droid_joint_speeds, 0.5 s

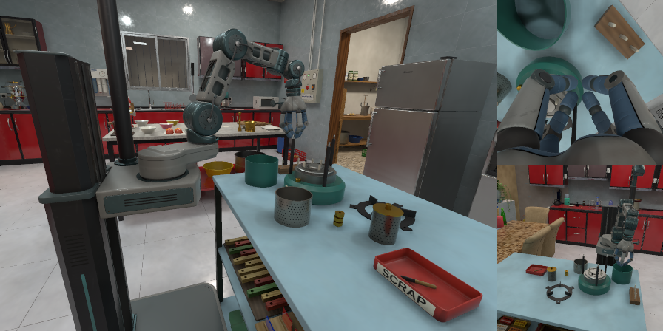R joints -31 18 17 92 13 68 5, 604 130 212, 6 -8 -100, 99 -10 7, 17, tips 0 -18 157, 17 0 158, 0 18 157, -18 0 158. Torso joints 578. Base. Camera 72 -758 374, 33 90 -29, 94 -34 2

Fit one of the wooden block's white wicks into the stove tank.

[-0.11, -0.08, 0.45, -0.28, -0.37, -0.08, 0.57, 0.89, 0.000, 0.000, 0.000, 0.000, 0.000, 0.000, 0.000, 0.000, 0.000, 0.000, 0.000, 0.000, 0.000, 0.000, 0.000, 0.000]
